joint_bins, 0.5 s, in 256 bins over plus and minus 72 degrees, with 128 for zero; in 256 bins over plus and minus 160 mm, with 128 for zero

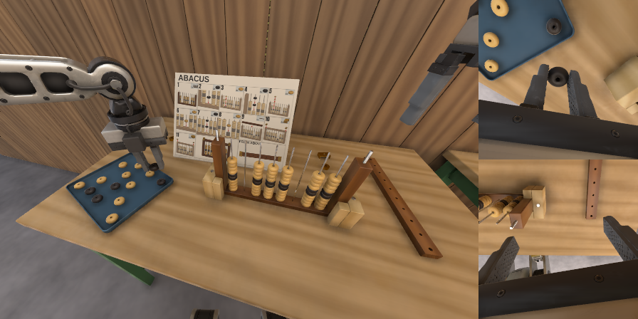R joints 141 64 -111 101 -63 111 -142, 369 -330 286, 0 0 -100, 0 -100 0, 110. L joints 118 51 -116 107 -75 82 -114, 426 232 116, 0 1 -100, 26 -97 -1, 26. Torso joints 320. Base. Head 1 41. Camera 124 2 401, 76 1 -66, 2 -100 0

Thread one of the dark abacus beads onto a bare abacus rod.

128 128 128 128 128 128 128 255 138 103 141 115 148 140 157 39 128 128 128 128 128 128
